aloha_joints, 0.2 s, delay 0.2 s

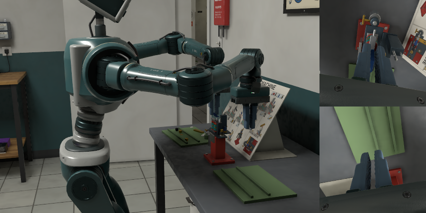R joints 85 55 -78 100 -92 99 -47, 469 -285 1040, 0 -2 -100, -100 -2 1, 8. L joints 100 9 -98 89 -80 83 -13, 434 -31 1028, 0 -1 -100, 100 -3 0, 9. Torso joints 443. Base. Camera -25 -1442 1379, 17 96 -22, 98 -18 -3
[1.739, 0.164, -1.717, 1.556, -1.401, 1.445, -0.230, 0.08, 1.480, 0.967, -1.356, 1.740, -1.606, 1.732, -0.826, 0.07, 0.443, 0.000, 0.000, 0.000]

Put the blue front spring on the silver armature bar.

[1.719, 0.162, -1.731, 1.557, -1.420, 1.426, -0.227, 0.06, 1.480, 0.967, -1.356, 1.740, -1.606, 1.732, -0.826, 0.08, 0.443, 0.000, 0.000, 0.000]
